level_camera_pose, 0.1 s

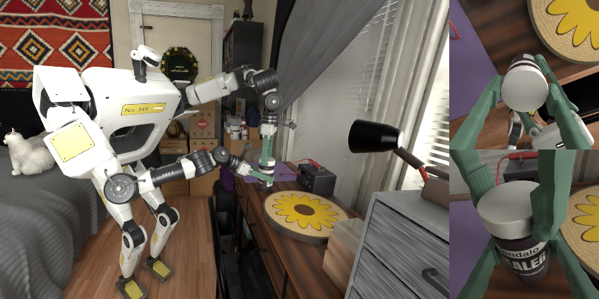R 194 368 834, 87 42 27, 29 0 -96, 64. L 189 293 835, 0 100 0, -42 0 -91, 66. Camera 1225, 1 29 96, 100 -3 0
R548592459587542527529500404064 L547573459500600500458500409066

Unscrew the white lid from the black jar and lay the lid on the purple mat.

R548592459587542527529500404053 L547572459500600500462500407056
